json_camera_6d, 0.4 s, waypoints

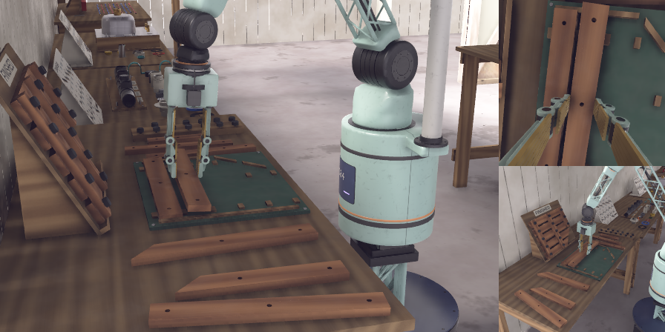R -155 1 1680, -8 94 33, 97 -1 25, 51. Base. Camera 613, -1 -94 -33
{"arm": {"position": [-0.155, 0.001, 1.680], "rotation": [-0.237, -0.337, 0.911, 0.968, -0.006, 0.249], "gripper": 0.051}, "base": [0.000, 0.000, 0.000]}

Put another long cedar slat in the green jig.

{"arm": {"position": [-0.155, 0.009, 1.681], "rotation": [-0.237, -0.336, 0.911, 0.968, -0.006, 0.250], "gripper": 0.042}, "base": [0.000, 0.000, 0.000]}
